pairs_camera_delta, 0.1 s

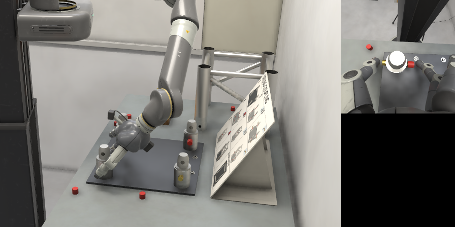R -196 147 1419, -66 63 40, 15 -41 90, 96, tips 0 -61 176, 30 125 156, 0 59 178, -30 125 157. Base. Camera 775, 4 -91 -41

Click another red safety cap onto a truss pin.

position x=+0 y=+0 z=+0 grip=-11 thumb thumb_x=+0 thumb_y=+8 thumb_z=+0 index index_x=+0 index_y=+0 index_z=+0 middle middle_x=+0 middle_y=-8 middle_z=-1 ring ring_x=+0 ring_y=+0 ring_z=+0 | base forward=+0 left=+0 turn_left=+0.0
